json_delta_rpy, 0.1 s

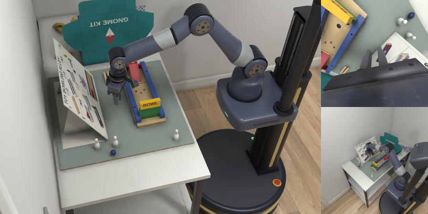R 647 -6 159, 6 0 -100, 53 85 3, 19. Base. Camera 824 1198 1409, -20 -65 -73, -96 27 2

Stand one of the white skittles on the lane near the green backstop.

{"arm": {"position": {"x": 13.2, "y": 20.2, "z": -0.3}, "rotation": {"roll": -0.4, "pitch": -0.4, "yaw": 4.6}}}
